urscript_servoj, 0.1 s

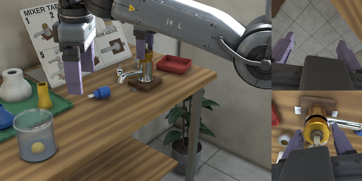R joints -5 29 7 83 -75 -60 -94, 344 -412 980, 0 0 -100, 31 95 0, 63. L joints 4 -2 -18 105 -3 -109 20, 427 114 1134, 0 0 -100, 0 -100 0, 94. Torso joints 745. Base. Camera 238 740 1453, 11 -87 -48, -99 -12 0
servoj([-0.0836, 0.5054, 0.1195, 1.4522, -1.3079, -1.0418, -1.6474]) # right
rq_move(84) # right
servoj([0.0690, -0.0387, -0.3084, 1.8321, -0.0482, -1.9096, 0.3559]) # left
rq_move(0) # left
set_torso([0.745])
set_base([0.000, 0.000, 0.0000])

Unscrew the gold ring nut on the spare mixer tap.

servoj([-0.0854, 0.4580, 0.1753, 1.4526, -1.3193, -1.0910, -1.5249]) # right
servoj([0.0688, -0.0385, -0.3080, 1.8339, -0.0483, -1.9114, 0.3554]) # left
